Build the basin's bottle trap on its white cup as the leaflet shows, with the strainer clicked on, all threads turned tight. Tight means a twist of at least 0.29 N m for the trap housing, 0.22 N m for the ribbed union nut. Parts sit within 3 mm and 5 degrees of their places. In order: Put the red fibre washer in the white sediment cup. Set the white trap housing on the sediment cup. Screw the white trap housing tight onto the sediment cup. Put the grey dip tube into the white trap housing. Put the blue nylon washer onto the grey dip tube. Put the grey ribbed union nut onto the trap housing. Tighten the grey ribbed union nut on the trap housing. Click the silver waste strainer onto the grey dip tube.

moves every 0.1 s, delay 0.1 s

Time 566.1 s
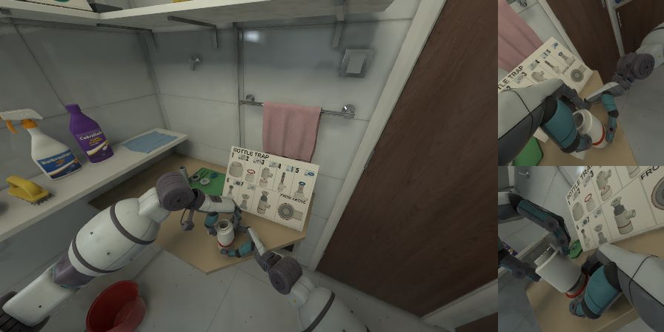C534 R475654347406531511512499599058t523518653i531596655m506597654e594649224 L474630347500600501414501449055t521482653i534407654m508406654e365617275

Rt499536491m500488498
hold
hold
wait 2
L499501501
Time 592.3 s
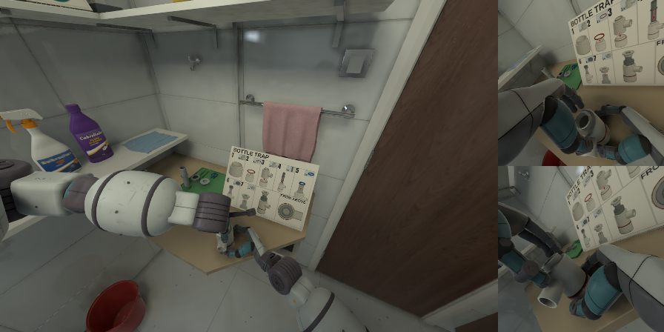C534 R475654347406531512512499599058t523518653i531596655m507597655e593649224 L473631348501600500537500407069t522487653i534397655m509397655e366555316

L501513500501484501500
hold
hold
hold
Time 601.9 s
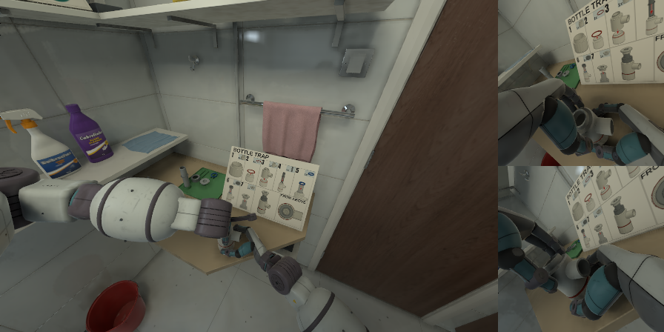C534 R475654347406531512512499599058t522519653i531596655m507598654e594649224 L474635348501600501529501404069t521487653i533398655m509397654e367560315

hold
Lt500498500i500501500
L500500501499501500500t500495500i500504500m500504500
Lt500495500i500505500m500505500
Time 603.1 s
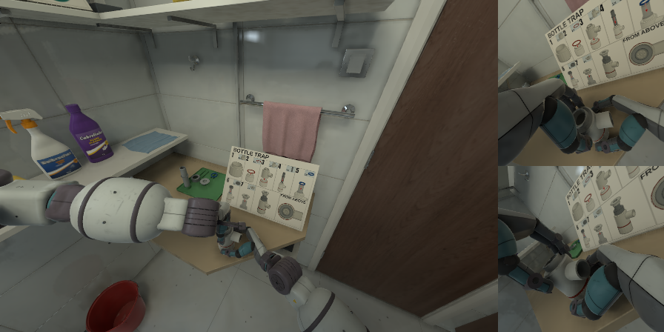C534 R475654347406531512512499599058t522519653i531596655m507598654e594649224 L473635348499600501492501400057t521482653i534402655m509406654e360556310

L500500499499545498500t503467493i498519497m500516495
L500501499499542498500t503466492i498522496m500519495
L500501499499536498500e488482488
L500501498499532498500
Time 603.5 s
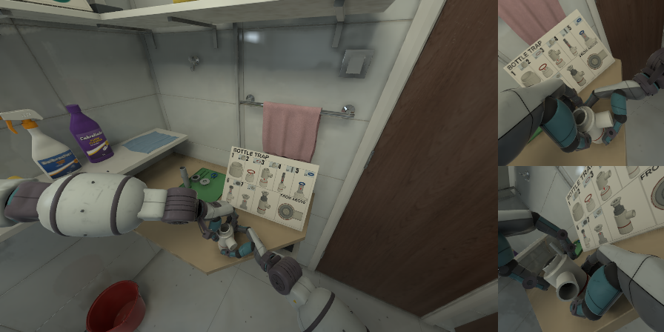C534 R475654347406531512512499599058t521518653i531596655m507598654e594649224 L474635349499600501434500424053t521479653i534403655m509407654e349549300

L500501498498531499500
L500501499498528499500e505477507
L499501499499526499500
L499501499499525500500
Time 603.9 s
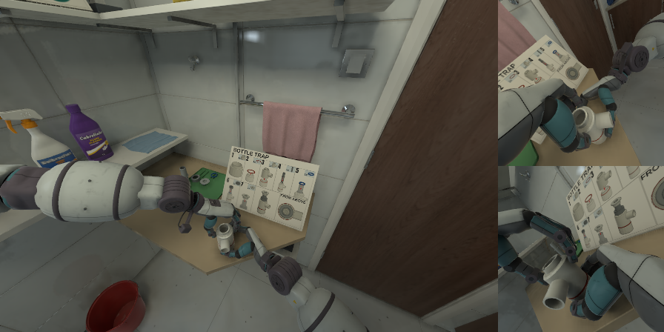C534 R475654347405531512512499599058t521518653i531595655m507597654e594649224 L474635348500600502409501459053t520479653i534403655m509407654e349541300

L499501499498525501500
Rt500537492i498478496m500488498 L499501500498528501500e507515508
L499501499498530501500e506530506
L498501499498531500500
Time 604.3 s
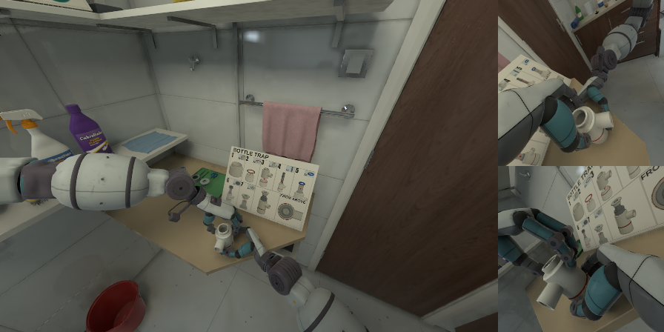C534 R475654347406531512512499599058t521518653i531595655m507597654e593649224 L474635349500600502400500498053t520479653i534403655m509407654e352540303

L498501499499535500500
L499501499499542501500t505466492
L499501499499544502500
L499501500499540502500e531503528
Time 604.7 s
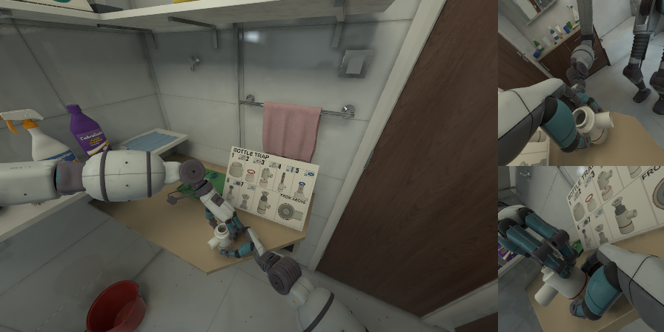C534 R475654347406531512512499599058t521517653i531595655m507597654e593649225 L474635348502600502414501551053t520479653i534403655m509407654e358549309

L498501500499533502500
L497501500499525502500
L497501500499520503500
L498501500499519503500e518497514
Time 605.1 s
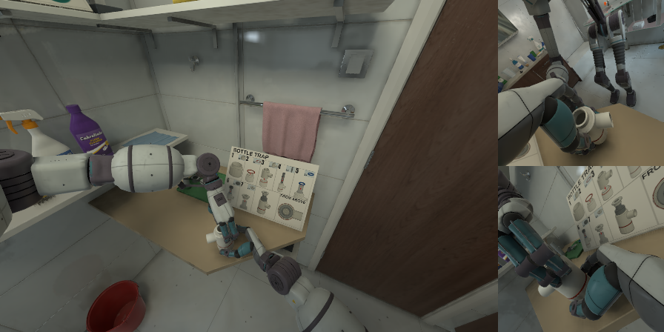C534 R475654347406531512512499599058t522518653i531595655m507597654e593649224 L474635348502600501444500583053t520479653i534403655m509407654e368551318

L498502500499519502500
L498502501500519502500
L497501501500519502500t506466492
L497501501500519502500e516496511
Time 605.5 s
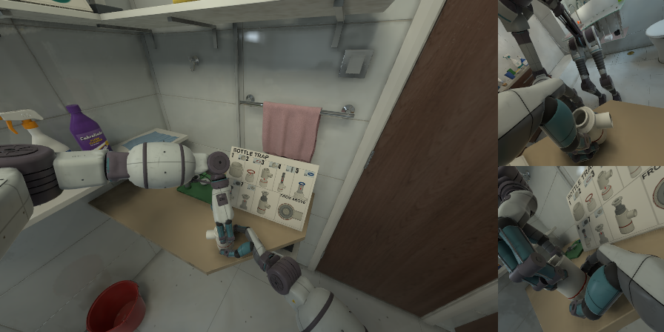C534 R475654347406531511512499599058t523518653i531596655m507597654e593649225 L474635348501600501473500596053t520479653i534403655m509407654e377551324

L497502501500519502500
L497502501500519502500
L497502501500519502500
L497502501500519502500e516493510
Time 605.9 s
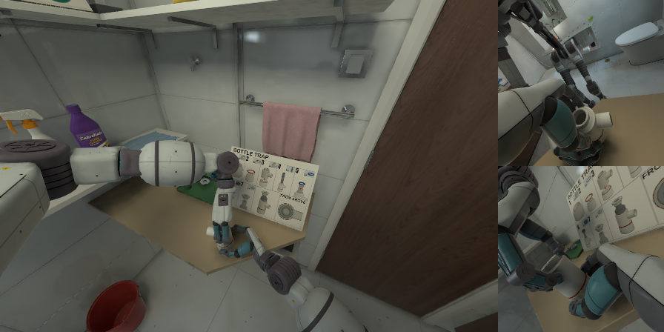C534 R474654347406531511512499599058t523518653i530596655m507597654e593649225 L474635348501600500501500600053t521480653i534403655m509408654e383550328

L497502501500519502500e516487510
L497502501500519502500
L496502502500519502500
L496502502500519502500t502465491m500515495e513495507
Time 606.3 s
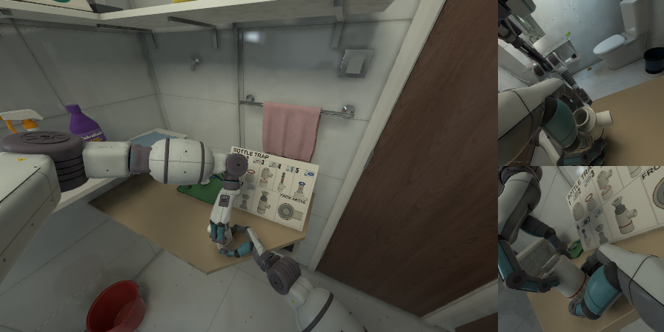C534 R474654347406531512512499599058t524518653i530596655m507597654e592649224 L474635348501600500524499597053t525480653i533403655m508409654e388547331

L496502502500518502500e512494506
L497503502500514502500t498464491m500514496
L497503502500510501500
L496502502500508501500t495464491m501513497
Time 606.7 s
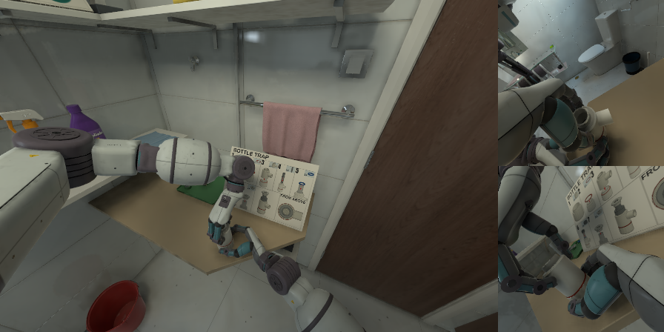C534 R474654348406531513513499599058t526518653i530596655m507596654e591650224 L474635348501600500544500590053t528480653i532403655m507410653e392546333

R500501501500500500500t494537490 L500501501500499500500
Lt494464491
hold
L498500501
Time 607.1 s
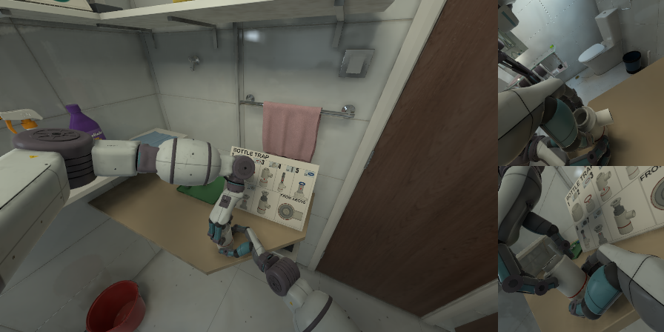C534 R474654347406531514515499599058t524518653i530596655m506597654e589651222 L475635348502600500543499590053t526480653i533403655m507410654e392546333

Lt494465491i500521496m501514496
L500500500500500500500
hold
R501501500t495537491m501489498 Lt493465491
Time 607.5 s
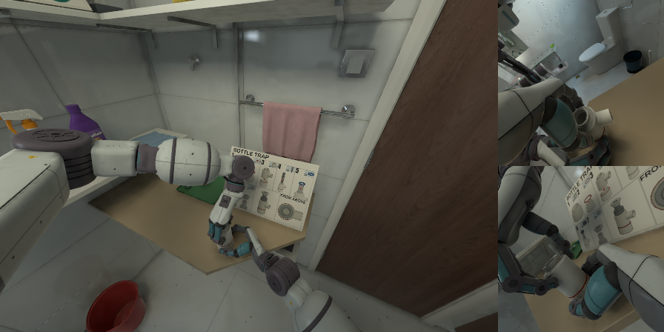C534 R474654348406531514515499599058t523518653i530596655m506597654e589651222 L475635348502600500541499591053t526480653i533403655m508410654e392546333

hold
Lt496470493i499518497m501512496
L498500501500502501500t497487498i500507499m500505499
Lt501500500i500499500m499500500
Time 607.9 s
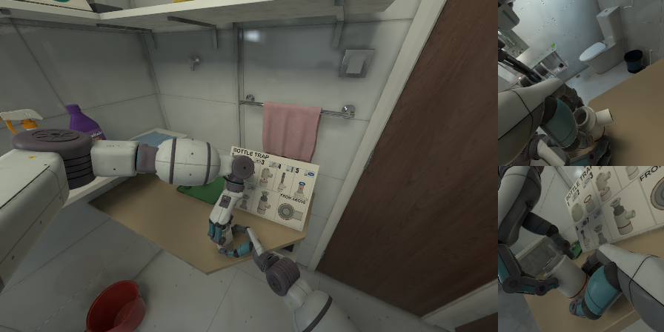C534 R474654348406531514515499599058t523518653i530596655m506597654e589651221 L475635348503600500541499591053t525480653i534403655m508409654e392546332

L498500501t500501500m500499500
hold
L498500501500500501500t499501500i501500500m501500500
Lt499502500i500498500m501499500
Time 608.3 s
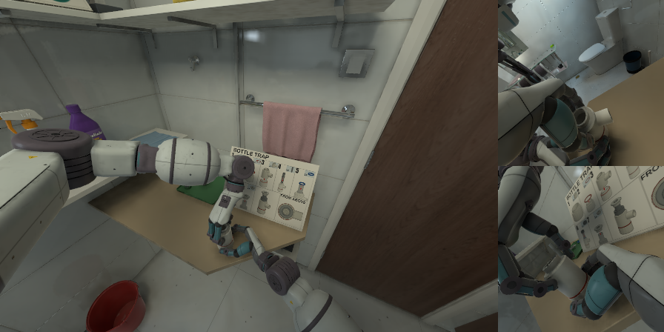C534 R474654348406531514514500599058t521519653i530596655m507598654e589651222 L475635348502600500542499591058t526482653i533401655m507407654e392546332

L499486501t499506500i500494500m501493500
L499470501500499501500t497506500i500493500m502489500
L492467511500491501500t497503500i500496500m502490499e489483495
L483477523500479500500t497500500i500500499m501496500e482488491
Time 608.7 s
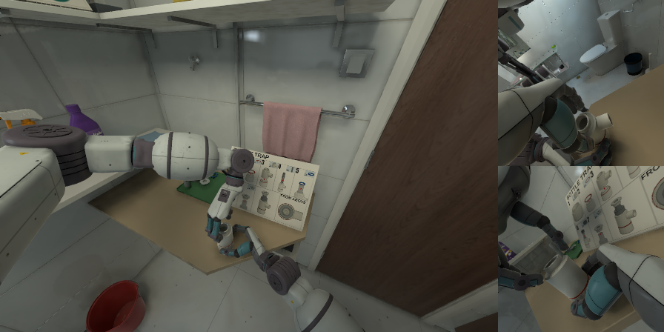C534 R474654347406531513514500599058t520519653i530596655m507598655e590650223 L474627348501600500540499592071t524488654i534395655m509398655e390544332

L474487535500471500500i500502500m500501500e477495488
L469494541499468500500i500502500e477501487
L467497544499467500500e478502487
Rt501536491m500487497 L468497544500467500500i500501500e481502488
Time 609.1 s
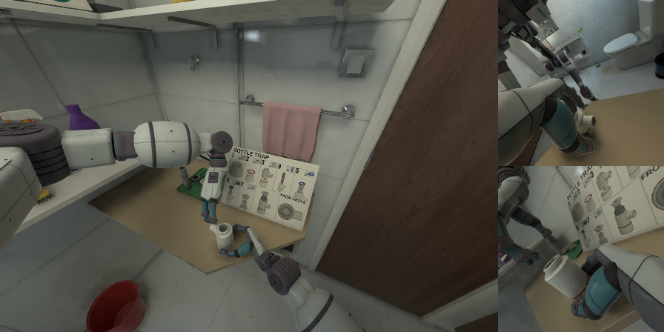C534 R475654347406531513513500599058t519519653i530596655m507598655e591650223 L461621366501600500492500600070t522487653i534397655m509397654e380541326

L468498543501468500500e483502489
L467497544501467500500e485501490
L467498544501467500500e486502490
L467497544501467500500e488502492
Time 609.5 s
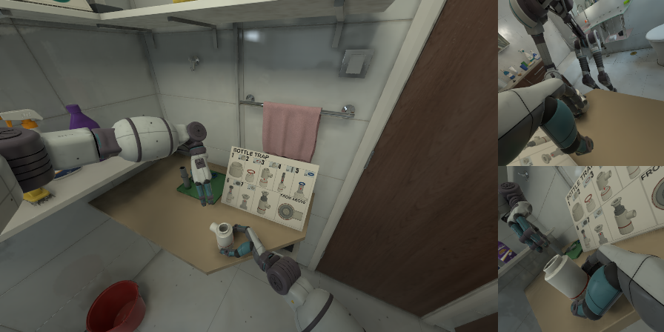C534 R475654348406531513513500599058t519519653i530596655m506598655e591650223 L447620385501600500446501584070t522487653i534397655m509397654e374542323

L468496543501467501500e490501493
L468496543501467501500e492501494
L468495544502467500500e493500495
Rt502536491 L468496544502467500500e494501496
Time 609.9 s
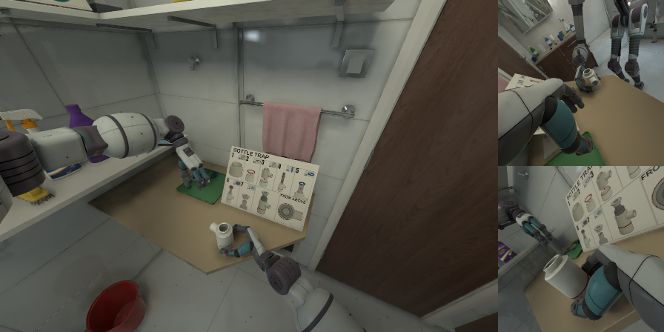C534 R475654347406531513513500599058t520519653i530596655m506598655e591650223 L435619401500600499415500553070t522487653i534397655m509397654e371542321

L468495544501467500500e496500497
L468495544501467501500e498499498
L469495544502468501500e500498500
L469496543502468501500e501499501
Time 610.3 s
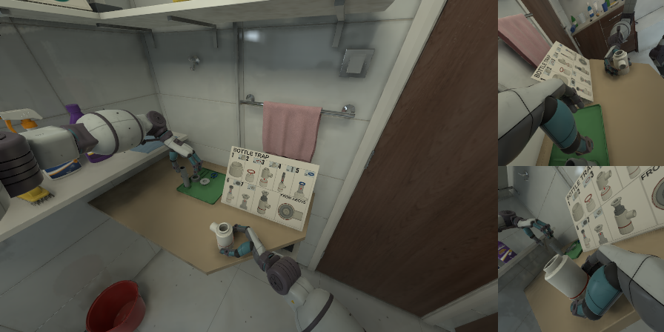C534 R475654347406531513513500599058t520519653i530596655m506598655e591650223 L421616420500600499400500507070t522487653i534397655m509397654e371542320

L473500537502471501500e501500502
L479506530502476501500e501502501
L488508519502485500500
L496509507
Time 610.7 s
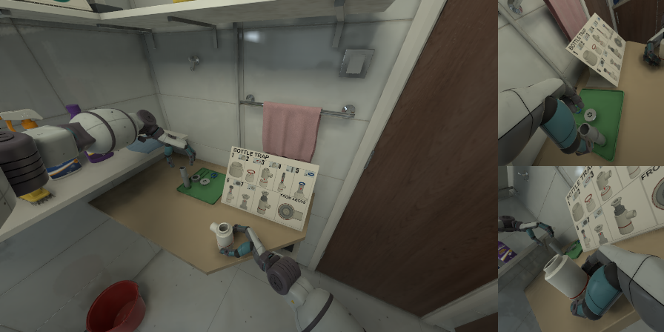C534 R475654347406531513513499599058t520519653i530596655m506598655e591650223 L410617435499600499405499468070t522487653i534397655m509397654e372543322

L500507501501499501500
Rt502536491
L501501500
hold
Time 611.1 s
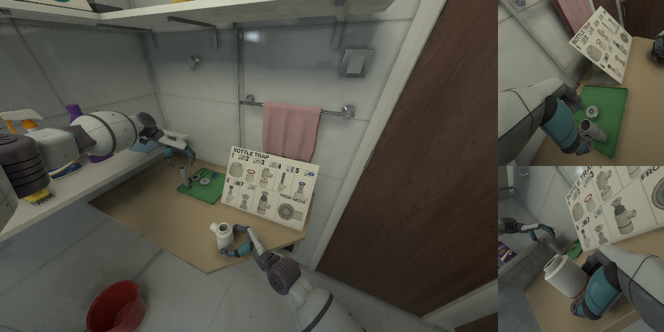C534 R475654347406531513513500599058t521519653i530596655m506598655e591650223 L410619436499600500406499465070t522487653i534397655m509397654e372544322

hold
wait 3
L500500499
Rt503536491 L500499499
hold
